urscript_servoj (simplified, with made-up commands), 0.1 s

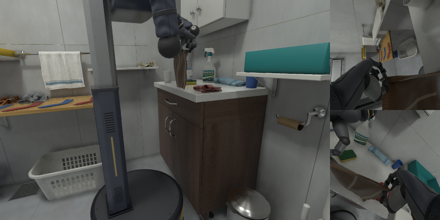R joints 9 -1 -58 124 -27 -110 50, 349 29 1064, -1 0 -100, 100 -8 -1, 0, tips 17 35 107, 20 50 107, 7 45 62, -10 43 56, -22 42 51. L joints 90 35 -123 93 122 -99 159, 344 210 1066, -56 -37 -74, 54 -84 0, 0, tips 16 -39 106, 21 -53 107, 7 -45 62, -10 -43 56, -22 -42 51. Torso joints 901. Base. Camera -162 -812 1000, 38 89 -26, 91 -41 -3
right: servoj([0.1555, -0.0169, -1.0136, 2.1729, -0.4683, -1.9211, 0.8688])
right: rq_move(255)
right: set_thumb([0.017, 0.035, 0.107])
right: set_index([0.020, 0.050, 0.107])
right: set_middle([0.007, 0.045, 0.062])
right: set_ring([-0.010, 0.043, 0.056])
right: set_little([-0.022, 0.042, 0.051])
left: servoj([1.5728, 0.6079, -2.1506, 1.6263, 2.1349, -1.7351, 2.7819])
left: rq_move(255)
left: set_thumb([0.016, -0.039, 0.106])
left: set_index([0.021, -0.053, 0.107])
left: set_middle([0.007, -0.045, 0.062])
left: set_ring([-0.010, -0.043, 0.056])
left: set_little([-0.022, -0.042, 0.051])
set_torso([0.901])
set_base([0.000, 0.000, 0.0000])

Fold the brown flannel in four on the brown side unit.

right: servoj([0.1580, -0.0137, -0.9788, 2.1407, -0.4319, -1.8898, 0.8662])
right: rq_move(254)
right: set_thumb([0.018, 0.046, 0.101])
right: set_index([0.021, 0.041, 0.102])
right: set_middle([0.007, 0.045, 0.063])
right: set_ring([-0.011, 0.043, 0.056])
right: set_little([-0.021, 0.041, 0.051])
left: servoj([1.5525, 0.5845, -2.1481, 1.5718, 2.1290, -1.7402, 2.7555])
left: rq_move(254)
left: set_thumb([0.019, -0.048, 0.100])
left: set_index([0.021, -0.046, 0.103])
left: set_middle([0.007, -0.045, 0.063])
left: set_ring([-0.010, -0.042, 0.056])
